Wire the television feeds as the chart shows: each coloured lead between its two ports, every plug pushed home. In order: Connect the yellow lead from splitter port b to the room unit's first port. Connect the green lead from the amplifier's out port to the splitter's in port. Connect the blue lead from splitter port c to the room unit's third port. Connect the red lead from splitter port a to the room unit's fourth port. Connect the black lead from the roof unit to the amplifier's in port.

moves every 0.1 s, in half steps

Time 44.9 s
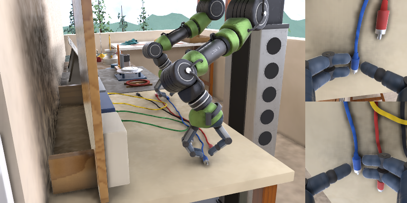C517 R516594575499600509401501488014t500485626i512516628m488516628e567496599 L533594428501600491600499499012t500514626i512484628m488484629e574501484

R500522500t500499504i500499502m500499502 L501520501t500501503i500501502m500502502
R500512500t500502503i500497502m500497502 L501512501t500498503i500503502
R501508501t500501503i500497502m500497502 L501508501t500496501
R501504501t500504501i500496501m500496501 Lt500495500i500505500m500505500
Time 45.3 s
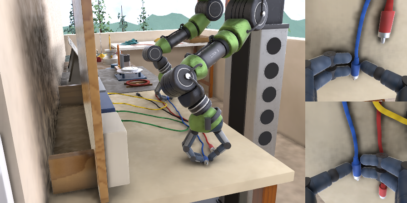C517 R516597575499600509401501488011t500486629i512514631m488514631e566497598 L533597428501600491600499499012t500515629i512485631m488486631e573501483

Rt500500501i500495500m500500499 L500504500t500495500i500505500m500505500
Ri500495500m500501499 Lt500500501i500505500m500501500
Rt500503499i500498499m500496498 Lt500499500i500501500m500501499
Rt500509494i500494496m500491496 Lt500493496i500505497m500506497
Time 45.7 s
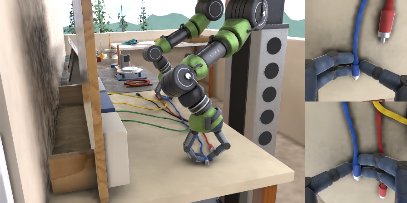C517 R516597575499600509401501488009t500486629i512511631m488514631e566497598 L533597428501600491600499499008t500513630i512489631m488487631e572501483

Rt500515490i500490493m500486493 Lt500487491i500510494m500511494
R500504500500500500500t500516489i500488493m500487493 Lt500483488i500513492m500515492
Ri500489494m500487493 Lm500514492
Rt500514491 Lt500485490
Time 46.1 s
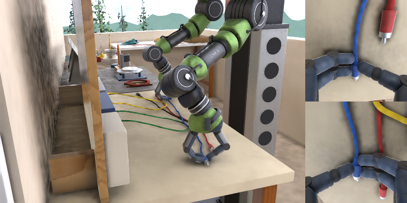C517 R516597575499600509401501488005t500489627i512511629m488512630e566497598 L533597428501600491600499499005t500510627i512489630m488488630e572501483

hold
Lt500486491
hold
hold
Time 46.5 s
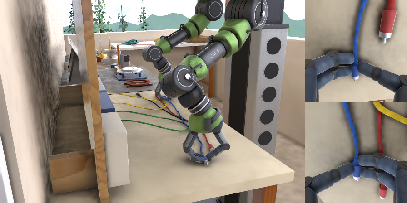C517 R516597575499600509401501488005t500489627i512511629m488512630e566497598 L533597428501600491600499499005t500510627i512489630m488488630e572501483

R493496498 L504496507
R482488495 L507490513
R456474489 L512480530
R432462484499498501500 L516472548
